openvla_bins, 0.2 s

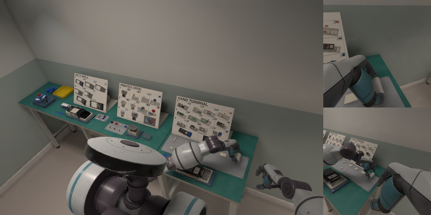R 505 376 1141, -22 59 78, 21 -75 63, 29, tips 22 24 153, 22 92 155, 8 55 93. L 490 313 1423, 52 77 36, -48 62 -63, 32, tips 22 -21 153, 22 -93 155, 9 -54 81. Base. Camera 1259, -13 -75 -64

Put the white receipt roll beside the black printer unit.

128 128 128 128 128 128 62 128 128 128 128 128 128 128 128 128 111 125 116 128 128 128 38 128 128 128 128 128 128 128 127 127 128 128 128
